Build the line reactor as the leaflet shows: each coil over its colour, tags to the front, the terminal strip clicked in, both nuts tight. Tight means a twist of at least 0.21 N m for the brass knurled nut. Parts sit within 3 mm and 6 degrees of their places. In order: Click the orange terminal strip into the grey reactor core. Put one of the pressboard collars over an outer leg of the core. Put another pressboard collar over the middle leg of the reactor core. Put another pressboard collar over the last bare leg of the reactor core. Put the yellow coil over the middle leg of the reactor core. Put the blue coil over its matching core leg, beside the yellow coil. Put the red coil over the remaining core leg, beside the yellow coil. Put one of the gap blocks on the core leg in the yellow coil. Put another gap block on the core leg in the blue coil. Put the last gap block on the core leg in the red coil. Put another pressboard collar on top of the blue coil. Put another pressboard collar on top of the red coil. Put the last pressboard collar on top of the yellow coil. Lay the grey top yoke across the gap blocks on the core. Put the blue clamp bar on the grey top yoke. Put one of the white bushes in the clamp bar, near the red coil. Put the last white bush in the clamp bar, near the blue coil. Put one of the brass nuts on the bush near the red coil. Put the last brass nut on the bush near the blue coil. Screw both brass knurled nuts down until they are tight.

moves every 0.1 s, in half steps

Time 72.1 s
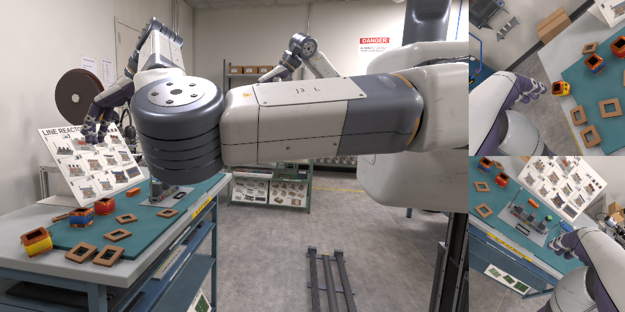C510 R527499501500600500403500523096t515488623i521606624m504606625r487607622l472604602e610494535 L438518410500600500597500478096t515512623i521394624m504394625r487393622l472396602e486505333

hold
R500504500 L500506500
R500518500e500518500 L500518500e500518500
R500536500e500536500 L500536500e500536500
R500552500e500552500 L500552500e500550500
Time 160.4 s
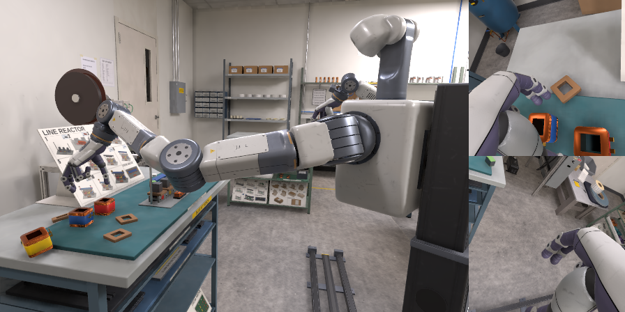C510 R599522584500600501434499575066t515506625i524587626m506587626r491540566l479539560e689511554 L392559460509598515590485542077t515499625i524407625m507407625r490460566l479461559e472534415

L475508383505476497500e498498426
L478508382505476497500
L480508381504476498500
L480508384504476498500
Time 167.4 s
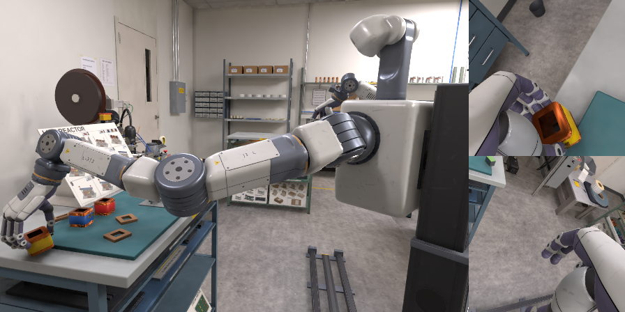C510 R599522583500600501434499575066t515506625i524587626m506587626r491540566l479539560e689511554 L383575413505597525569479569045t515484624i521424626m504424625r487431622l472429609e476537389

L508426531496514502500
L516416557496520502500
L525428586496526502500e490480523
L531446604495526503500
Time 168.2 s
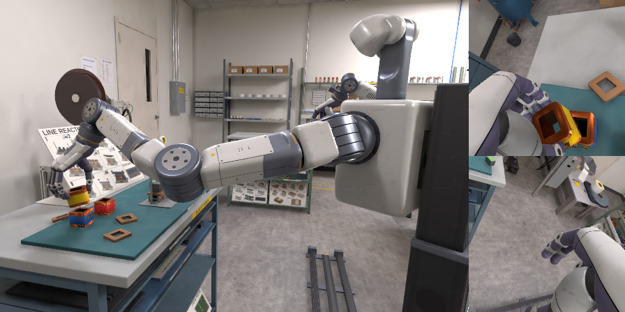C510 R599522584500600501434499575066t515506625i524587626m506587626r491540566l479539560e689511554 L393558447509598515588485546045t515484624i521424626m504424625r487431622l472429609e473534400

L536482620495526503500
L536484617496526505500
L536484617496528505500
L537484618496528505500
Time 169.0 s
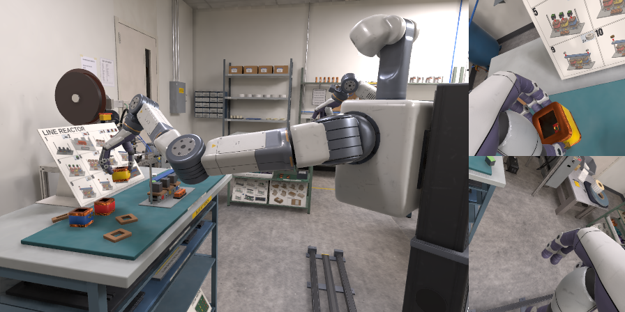C510 R599522584500600501434499575066t515506625i524587626m506587626r491540566l479539560e689511554 L406553492507600506599492514045t515484624i521424626m504424625r487431621l472429609e473532427

L548482612498526506500
L556484606498526506500
L575484593498528506500
L590486576498526506500
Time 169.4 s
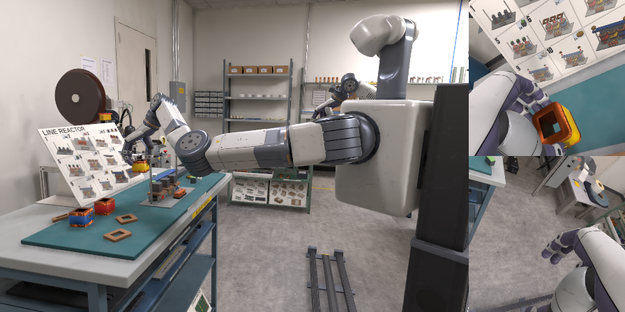C510 R599522584500600501434499575066t515506625i524587626m506587626r491540566l479539560e689511554 L418550511504600503600496496045t515484624i521424626m504424625r487431621l472429609e477530439

L604496554498526506500
L603512535498524506500
L577532515499520504500e500536479
L544544507499516502500
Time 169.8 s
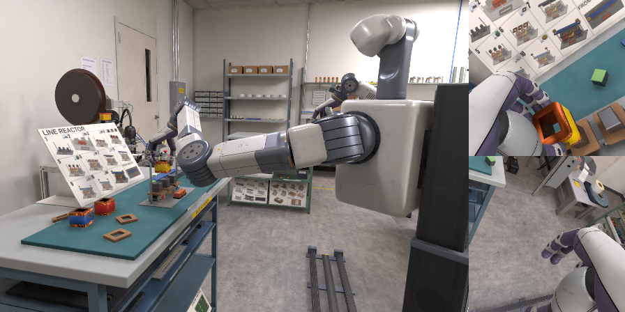C510 R599522584500600501434499575066t515506625i524587626m506587626r491540566l479539560e689511554 L435553518500600501598500481045t515484624i521425626m504424625r487431621l472429609e478537439

L516534500r501500500
L506514500
hold
hold
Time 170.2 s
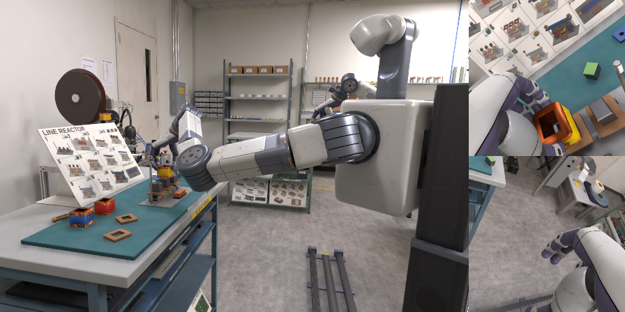C510 R599522584500600501434499575066t515506625i524587626m506587626r491540566l479539560e690511554 L436557518501600501598499479045t515484624i521425626m504424625r488431622l472429609e478539437

hold
L498498499
hold
hold
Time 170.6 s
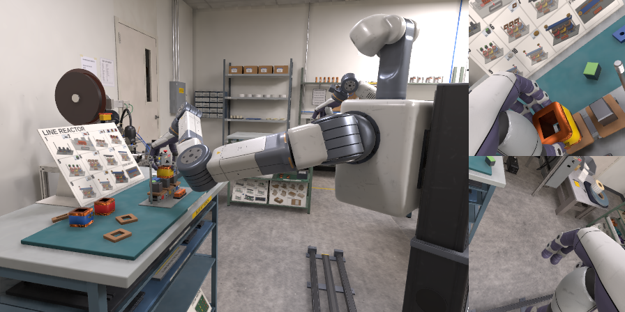C510 R599522584500600501434499575066t515506625i524587626m506587626r491540566l479539560e690511554 L436557518501600501598499479045t515484624i521425626m504424625r488431622l472429609e478539437

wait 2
L500498500503500500500
L497498500504500498500
L498498499506498500500
L498498499504498498500
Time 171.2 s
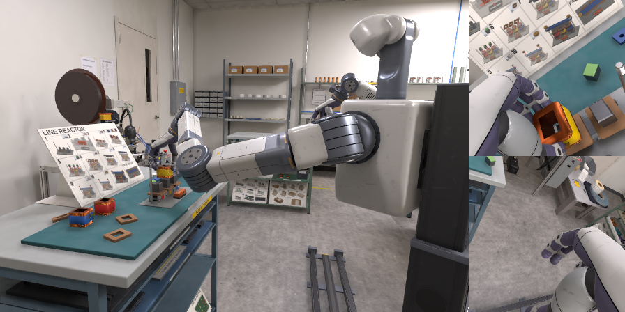C510 R599522584500600501434499575066t515506625i524587626m506587626r491540566l479539560e690511554 L435557518502600503598499479045t515484624i521425626m504424625r488431622l472429609e478540436

hold
L500500500
L500504500
L500508500
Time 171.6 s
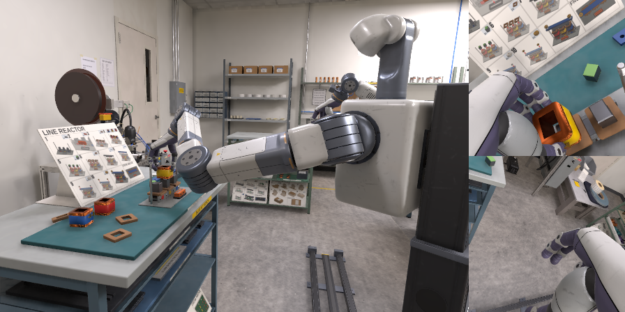C510 R599522584500600501434499575066t515506625i524587626m506587626r491540566l479539560e690511554 L435558518502600504598499480045t515484624i521425626m504424625r488431622l472429609e478540436

L501510498
L501510498
L501510498
L500510500
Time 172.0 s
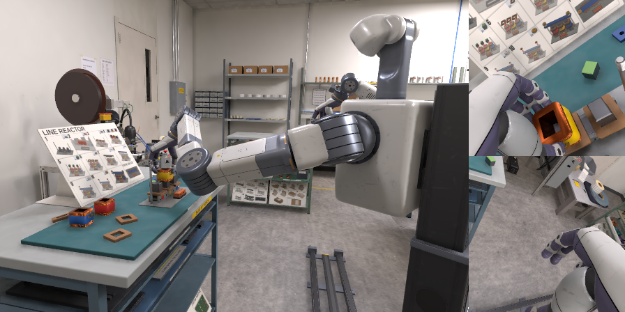C510 R599522584500600501434499575066t515506625i524587626m506587626r491540566l479539560e690511554 L435560518502600504598499480045t515484624i521425626m504424625r488431622l472429609e478542435

L500510500
L500510500
L501510498t501478496i500514497m501508499
L501510498
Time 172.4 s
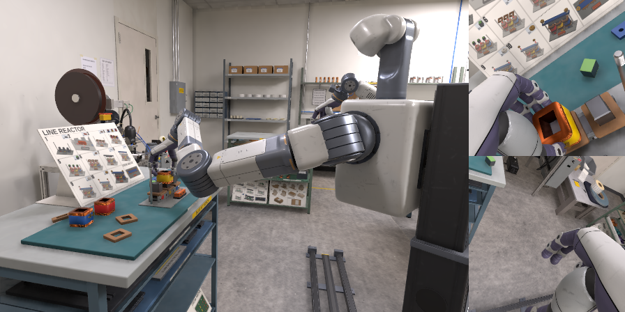C510 R599522584500600501434499575066t515506625i524587626m506587626r491540566l479539560e690511554 L435563518502600504598499480045t515484624i521425626m504424625r488431622l472429609e478543435

L500510500
L502510501r499500500
L502510501
L501510498
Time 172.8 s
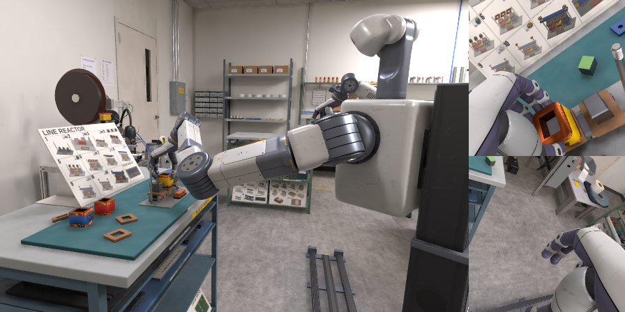C510 R599522584500600501434499575066t515506625i524587626m506587626r491540566l479539560e690511554 L435565518502600504598499480045t515484624i522425626m504424626r487431622l472429609e479544435

L501510498t502478495i499513497r501503499
L501506498
L500502500
hold
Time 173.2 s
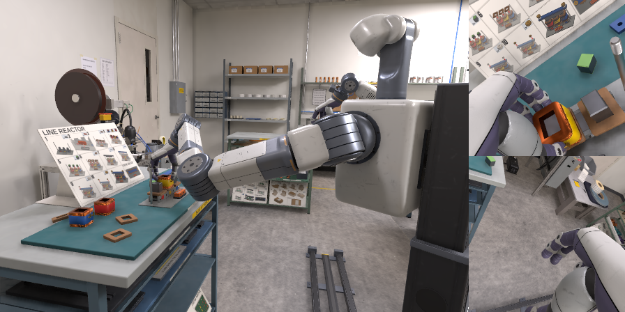C510 R599522583500600501434499575066t515506625i524587626m506587626r491540566l479539560e690511554 L435567518502600504598499480044t515484624i521425625m504424626r488433621l472429609e479545434

L500500500r499500500
hold
L500502500t501483497i499510498m500506498r500500501
Lt500494500i500503500m500502500r501500500
Lt500501500i500499500m500499500r501499500l500499500
Lt500503500i500497500m500497500r500497500l500496500
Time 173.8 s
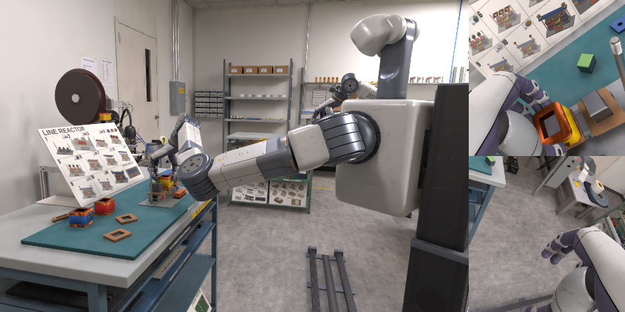C510 R599522583500600501434499575066t515506625i524587626m506587626r491540566l479539560e690511554 L435567518502600504598499480047t515485624i521424626m504423626r488432621l472429609e479545434

Lt500505500i500495500m500495500r500494500l500494500
Lt500516500i500484500m500484500r500479500l499478498
Lt500519499i500486500r500481501l500480498
Lt499519499m500491499r500484500
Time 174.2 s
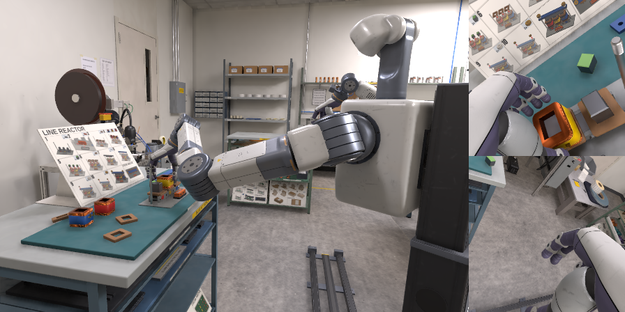C510 R599522584500600501434499575066t515506625i524587626m506587626r491540566l479539560e690511554 L435567518502600504598499480073t515497624i521409626m504409626r488414622l471408608e479545434

Lt500506499m500498499
Lt500497501
Lt500495501
hold
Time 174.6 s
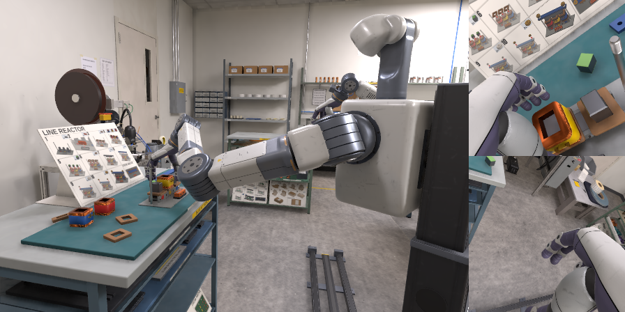C510 R599522583500600501434499575066t515506625i524587626m506587626r491540566l479539560e690511554 L435567518502600504598499480079t515501624i521407625m504407625r488407622l472406607e479545434

L500494500t500498500
L498472499
L491448495
L463442475500498500500
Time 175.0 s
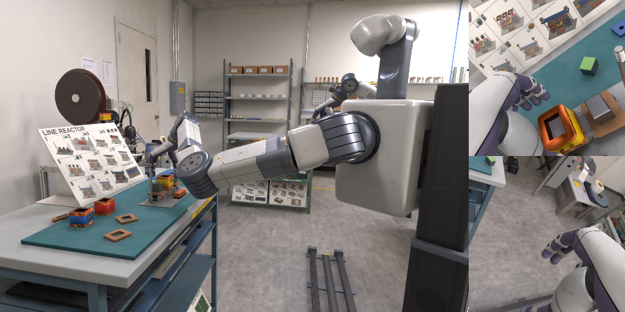C510 R599522584500600501434499575066t515506625i524587626m506587626r491540566l479539560e690511554 L435562518502600504598499480077t515499624i521407625m504407625r488407622l472406607e478543435

L432454453499496502500
L408476435499494502500e481472464
L401494431499496502500e482476463
L403506425499494502500
